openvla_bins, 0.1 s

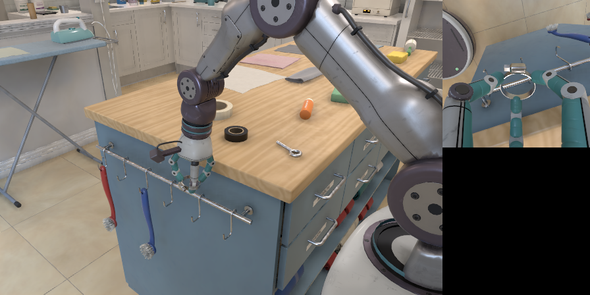R -64 73 737, -12 82 56, -11 -57 81, 36, tips 0 -23 123, 23 13 123, -22 12 123. Camera 1303, -1 -88 -47

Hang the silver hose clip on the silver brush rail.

123 136 136 125 154 150 47 128 128 128 128 128 128 128 128 128
